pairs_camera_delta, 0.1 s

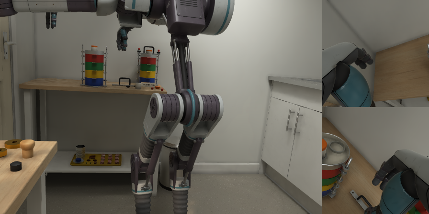R -250 -388 1708, -7 98 21, -47 -22 85, 53, tips 21 21 154, 29 95 155, 6 94 155. L -617 -463 1488, -7 98 20, 47 21 -86, 119, tips 21 23 147, 30 -140 148, 6 -140 149. Base. Camera 1023, 7 -98 -20

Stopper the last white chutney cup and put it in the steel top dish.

R: position x=+44 y=+33 z=+20 rotation rx=-0.2 ry=-4.4 rz=-1.0 grip=-1 thumb thumb_x=+0 thumb_y=-1 thumb_z=+0 index index_x=+0 index_y=+0 index_z=+0 middle middle_x=+0 middle_y=+0 middle_z=+0 | L: position x=+0 y=+0 z=+0 rotation rx=-0.2 ry=+0.0 rz=+0.1 thumb thumb_x=+0 thumb_y=+0 thumb_z=+0 index index_x=+0 index_y=+1 index_z=+0 middle middle_x=+0 middle_y=+0 middle_z=+0 | base forward=+0 left=+0 turn_left=+0.0
